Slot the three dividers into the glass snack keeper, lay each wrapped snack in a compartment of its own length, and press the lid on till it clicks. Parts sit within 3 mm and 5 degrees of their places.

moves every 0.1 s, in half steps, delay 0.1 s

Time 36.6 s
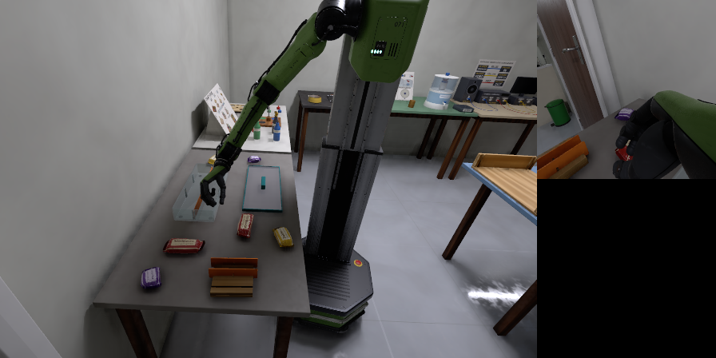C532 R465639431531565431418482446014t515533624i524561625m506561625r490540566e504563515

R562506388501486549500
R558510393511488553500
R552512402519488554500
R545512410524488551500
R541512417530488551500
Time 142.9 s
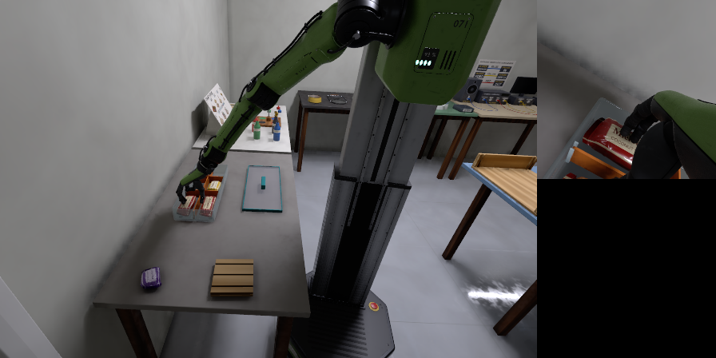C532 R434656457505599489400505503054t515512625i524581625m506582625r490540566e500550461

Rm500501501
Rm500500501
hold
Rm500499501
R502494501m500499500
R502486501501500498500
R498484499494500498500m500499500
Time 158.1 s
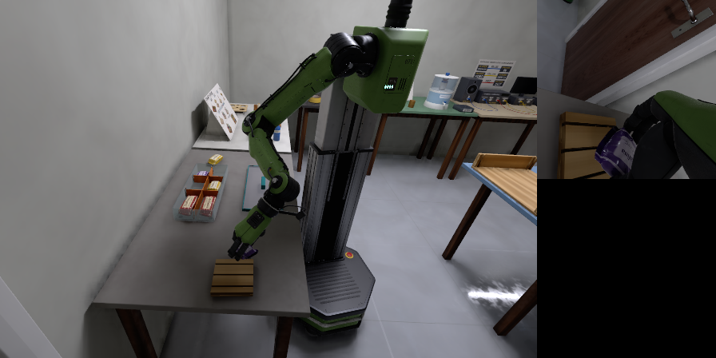C532 R490643384472594519439498421048t515515624i524578625m506577625r490543556e497579463

B501499478
R499500504 B500499468
B500499458
B500499448
B500499441
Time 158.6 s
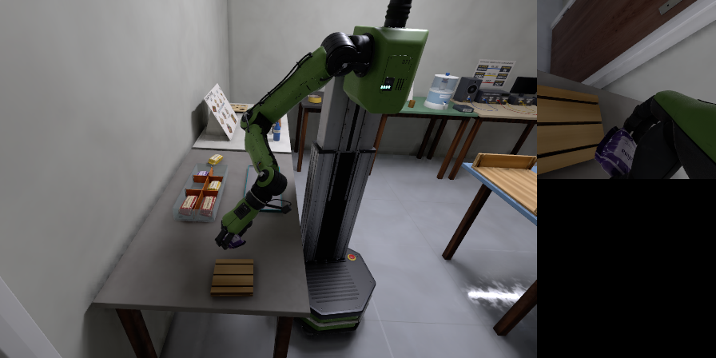C532 R479644396474594522431498428048t515515624i524578625m506577625r490543556e494579472

R500500500 B500499435
B500499428
R501498504 B500499424
B499499420
B499499418
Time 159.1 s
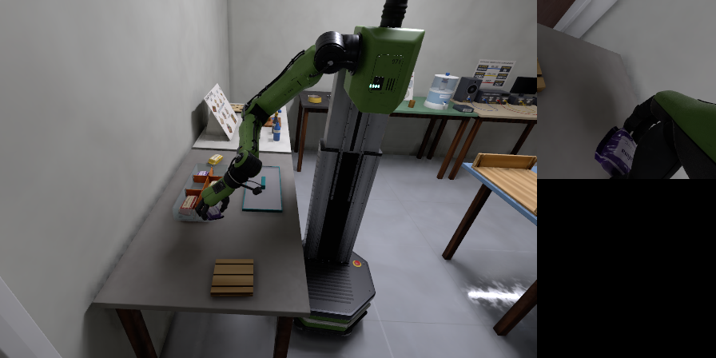C532 R459644429480594528415498448048t515515624i524578625m506577625r490543556e493579497

B499499417
B500499417
B500499419
B499499422
B499499427
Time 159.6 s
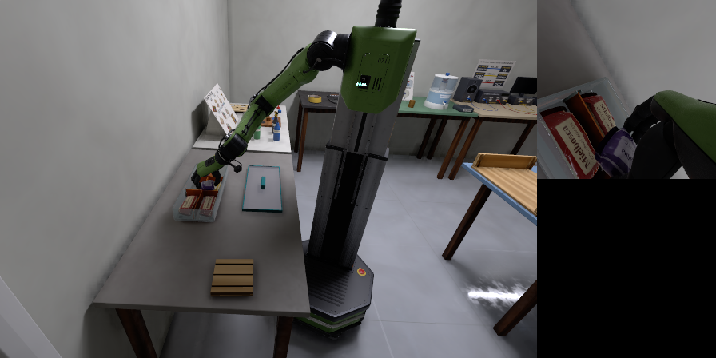C532 R446644472490594533403498475048t515515624i524578625m506577625r490543556e499579528

R500498500 B499499431
B499499439
B499499447
B500499455
R499500497 B500499465
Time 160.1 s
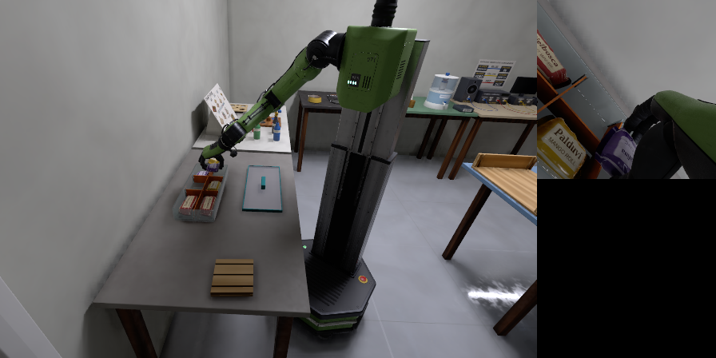C532 R446644506497594534400498498048t515515624i524578625m506577625r490543556e511579550

B499499475
R499498497 B499499486
R501498498
hold
hold
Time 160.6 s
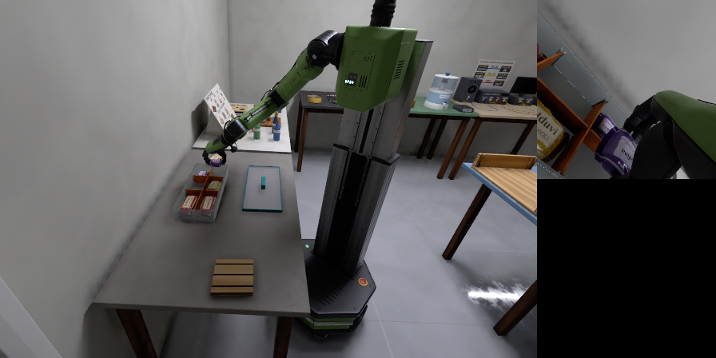C532 R447644516500594534400498504048t515515624i524578625m506577625r490543556e516579556

hold
hold
R499500508504498499500
R496502516507496498500
R498514512503496499500
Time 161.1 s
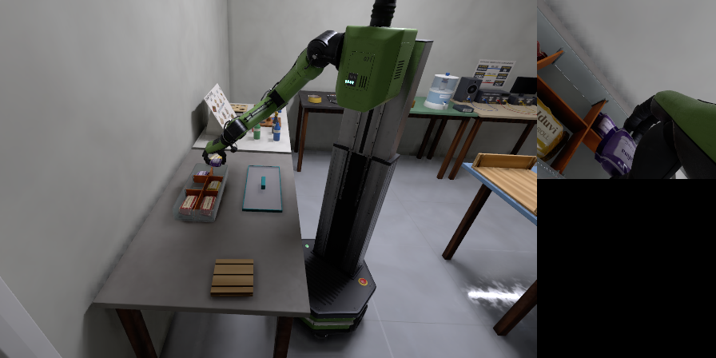C532 R447644517500593536400498503048t515515624i524578625m506577625r490543556e516579556

R500524506499498497500
R501520503
R500508500498500499500
R501500498
hold
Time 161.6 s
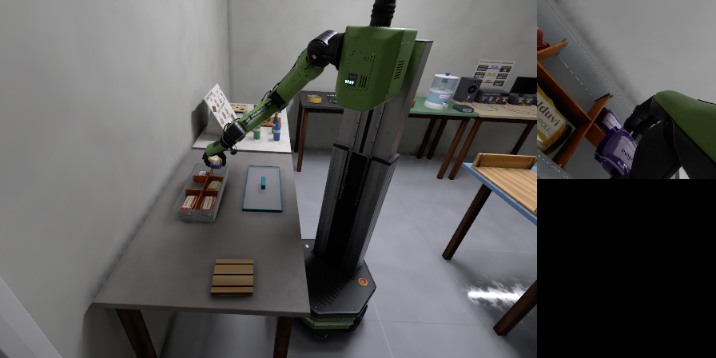C532 R447648518501593536400500502048t515515624i524578625m506577625r490543556e516580556

hold
Rt502512498i500494499
hold
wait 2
R499520502497500497500
R499540502495500496500
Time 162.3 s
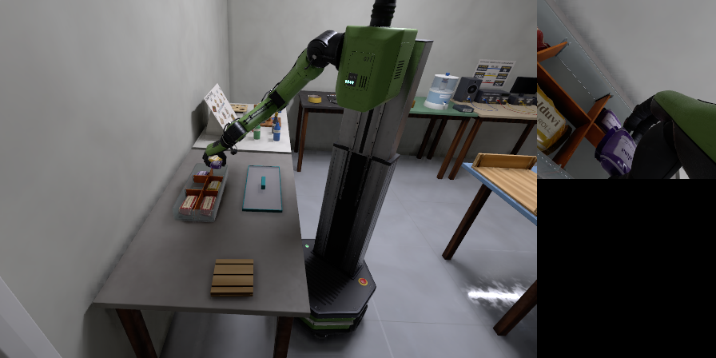C532 R447648518500594535400500502048t516515624i524578625m506577625r490543556e516580556

R500532500
R500510500498500499500
hold
Rt500512499
Rt500509500i500496500m500495499
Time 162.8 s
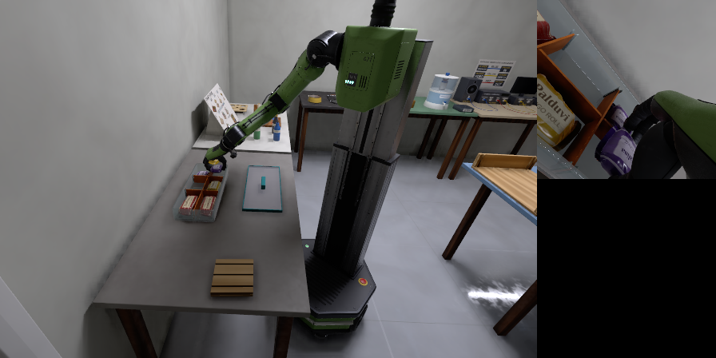C532 R447653518502594533400502502048t516515624i524578625m506577625r490543556e518582554

Rt500503500i500499500m500498500
Rt500499500i500501500m500501500
Rt500498500i500502500m500502500
Rt500497500i500503500m500504500
hold
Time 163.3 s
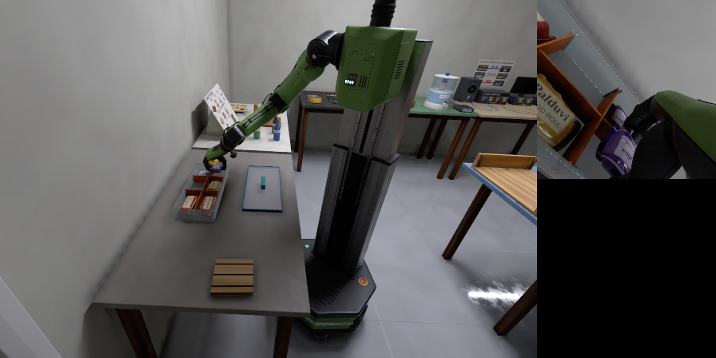C532 R447653518502594533400502502050t516514624i525579625m506579626r490543556e518582554

Rt500496500
hold
Rt500495500
Rt500495499
R503500499t500494499
hold
Rt501494500
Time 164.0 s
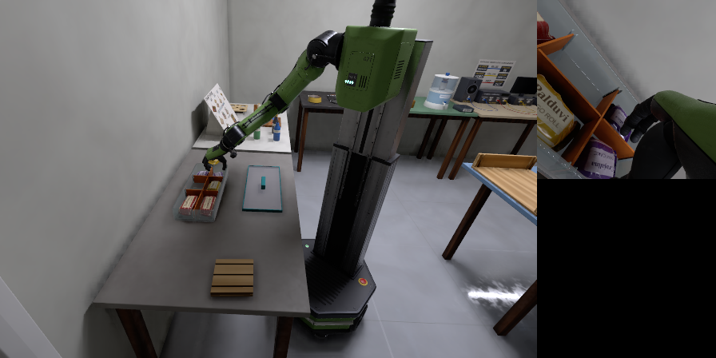C532 R447653518502594533400502502054t516513624i525582625m506582626r490543556e518582554

Rt501490500i500503500m500504500r500500501
R503494499t501488500i499505500m500505500r500499505
R506490500502502501500t500487500r500497506
R527490508503504497500t500487500r500498507
R547498513504506495500r500499505
R540518512499506496500t500489500r500500504
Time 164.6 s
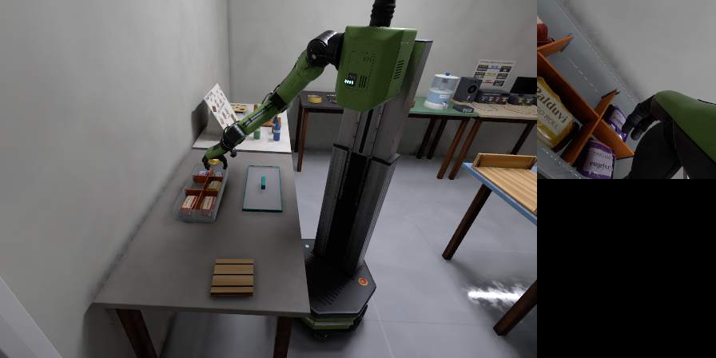C532 R448651518503594534400502503062t516510624i524586625m506587626r490540562e518581555

R515530505494502498500t500504500
R502530501494500498500t500507501
R500518500
R506506500498500499500t500503500
R516500504
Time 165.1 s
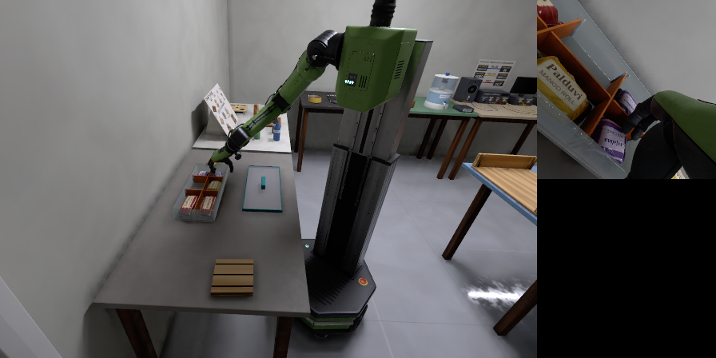C532 R453657520506595532400505505067t516505625i524587625m506587626r490540566e521582556

R519498505497500501500
R518500504
R510502502498500499500
R504502501
Ri500498500
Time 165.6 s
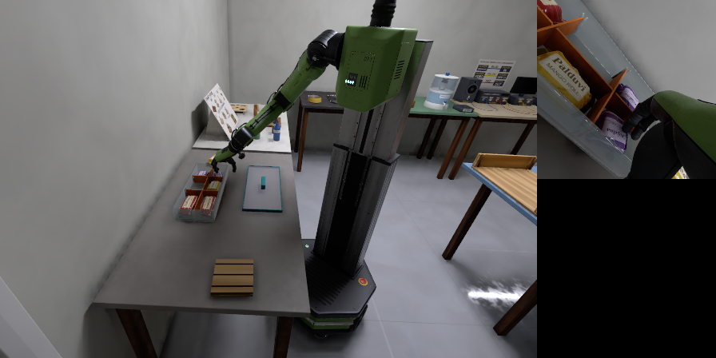C532 R457657521506595530400505505066t516506624i524588625m506587626r490540566e523581559

hold
R502500501
R503492499503500499500
R499484497504500499500i500498500
R486486497506500502500i500500501
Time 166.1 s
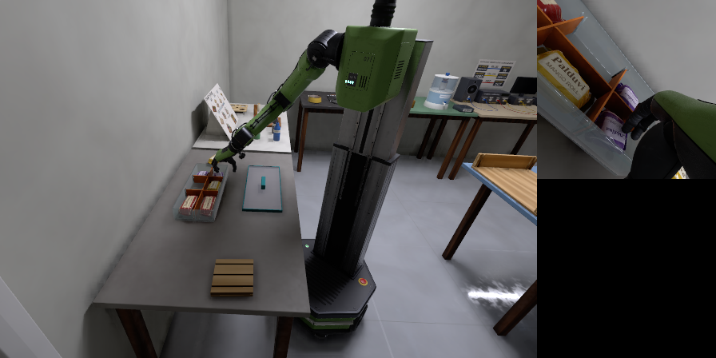C532 R457656521506595531400505505065t516506624i524586625m506587626r490540566e523581559

R477496500i500501500
R480510501
R493518502498500499500
R506514502
R513504505498500499500
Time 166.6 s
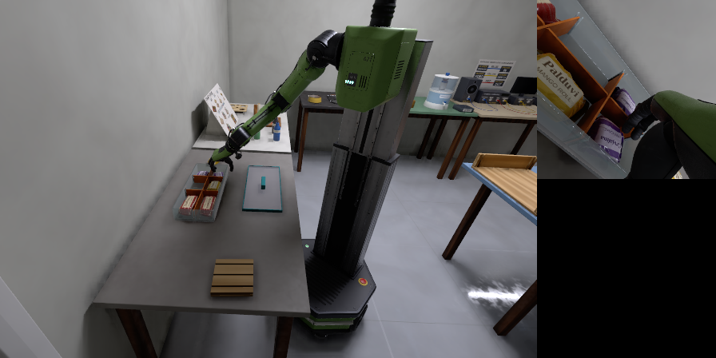C532 R454657521506594532400505506065t516506624i524587625m506587626r490540566e521582557

R518500504497500501500
R516500504
R510500502i500499500
R504500499500500500500
hold
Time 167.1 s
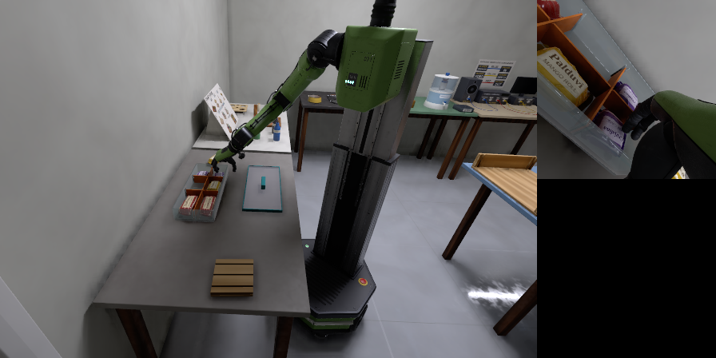C532 R457657522506595531400505505066t516506624i523587625m506587626r490540566e523580559

hold
R500490500502500501500
R503482499504500501500
R507484488500500500500
R511496476496498499500
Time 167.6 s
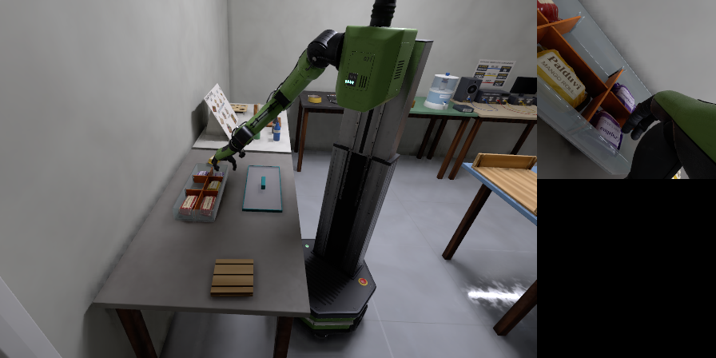C532 R457655522506595532400504505065t516506624i523587625m506587626r490540566e522580560

R509508482494498500500
R503514492494500500500
R492512504498500499500
R485506507502500501500
hold
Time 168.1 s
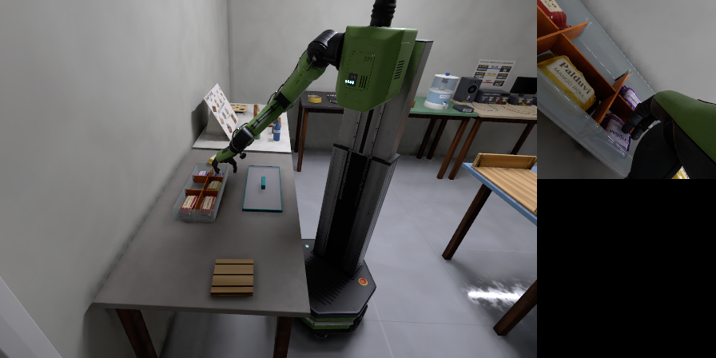C532 R458657519506596529400505504065t516506624i523586625m506587626r490540566e523581559

R495500502
hold
hold
R501490498503500499500
R498484499504500499500
R488486504506500500500
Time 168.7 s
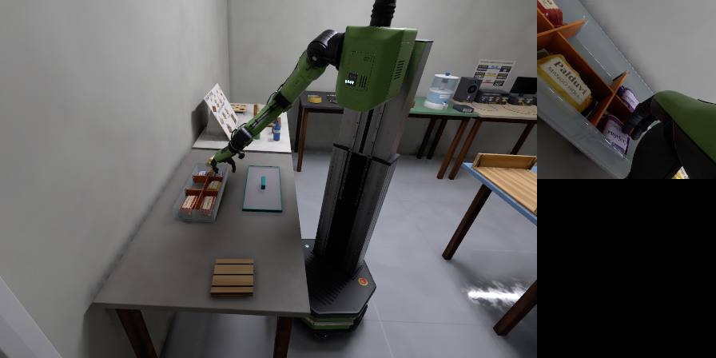C532 R456657520506595529400504505065t516506624i523586625m506587626r490540566e523581558

R480496508506502500500
R485510507
R494520504498500499500
R506514502
R512504502497500501500
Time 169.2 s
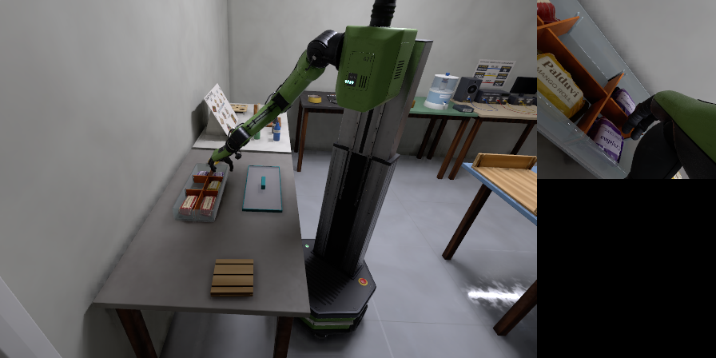C532 R453657521506594533400505506065t516506624i523586625m506587626r490540566e521582557

R514500503497500501500
R512500502
hold
R503500499500500500500
hold
